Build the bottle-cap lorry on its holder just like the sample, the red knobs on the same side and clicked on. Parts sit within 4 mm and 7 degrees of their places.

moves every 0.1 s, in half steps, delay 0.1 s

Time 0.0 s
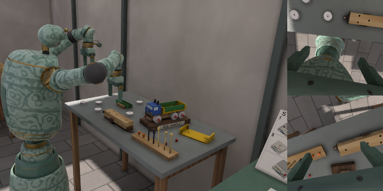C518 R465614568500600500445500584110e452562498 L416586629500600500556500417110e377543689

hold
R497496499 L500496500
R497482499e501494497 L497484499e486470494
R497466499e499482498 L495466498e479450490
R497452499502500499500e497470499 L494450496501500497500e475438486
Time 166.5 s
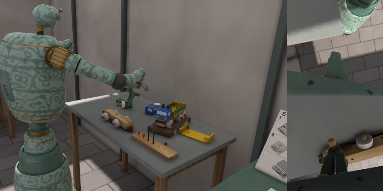C518 R482647626469593481548498412005e470590571 L360615714508594467403499474000e286569714

B503465473
B502475481
B501486490
hold
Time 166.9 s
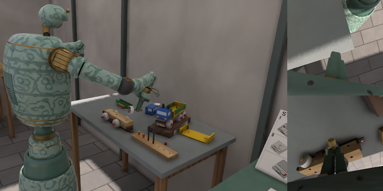C518 R496647604467593484541498409005e479590551 L381615702505594467402499482000e308569708

hold
hold
hold
hold
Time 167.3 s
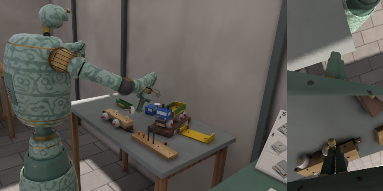C518 R496646603467593483540498409005e480590549 L382615702505594466402499483000e309569708

hold
hold
R500504496500492500500
R502508490500482500500
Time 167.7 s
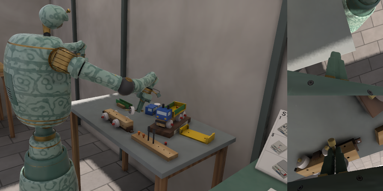C518 R496646603467593483540498409005e480590549 L382615702505594466402499482000e309569708

R503512487500474500500
R503514487500470500500
R504512489500474500500
R503508492500480500500
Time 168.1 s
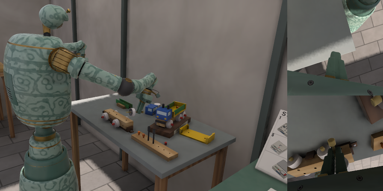C518 R497648601470593478555498417005e479591550 L383615702505594466402499482000e309569708

R502504495
hold
R499502498
hold
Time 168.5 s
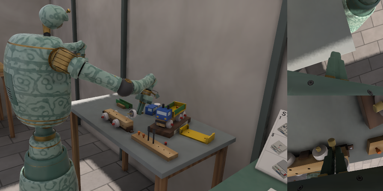C518 R497649599472593475562498422005e479592550 L383615702505594466402499482000e309569708

hold
hold
R499500498
R501500497
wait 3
R509506509500498500500
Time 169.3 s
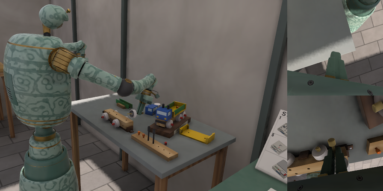C518 R498649599472593476562498422005e479592550 L383615702505594466402499482000e309569708

R520514522502496499500
R528532529507494492500
R530546530513496485500
R520550519515498481500
